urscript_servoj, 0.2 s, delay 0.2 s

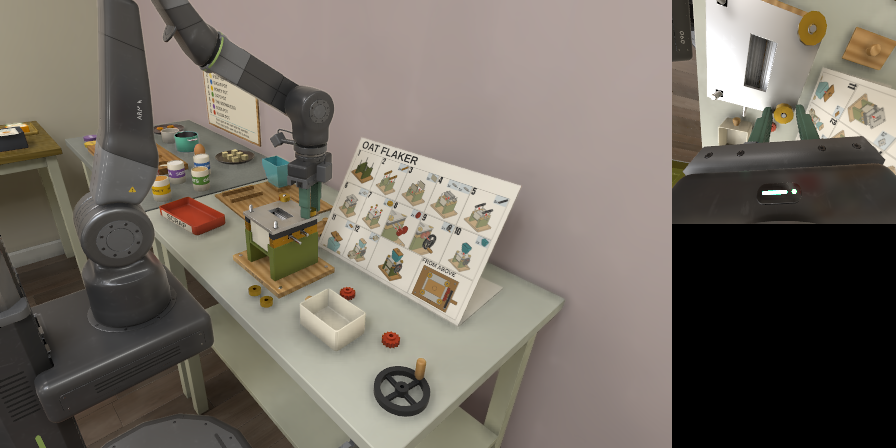R joints 6 21 101 0 58 -118, 435 -105 1019, 0 0 -100, 93 37 0, 33. Torso joints 477. Base. Camera -84 -776 1431, 59 66 -47, 76 -66 2
servoj([0.1060, 0.3635, 1.7700, 0.0025, 1.0107, -2.0545])
rq_move(178)
set_torso([0.477])
set_base([0.000, 0.000, 0.0000])

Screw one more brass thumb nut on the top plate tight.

servoj([0.1066, 0.3642, 1.7686, 0.0039, 1.0120, -2.7661])
rq_move(206)
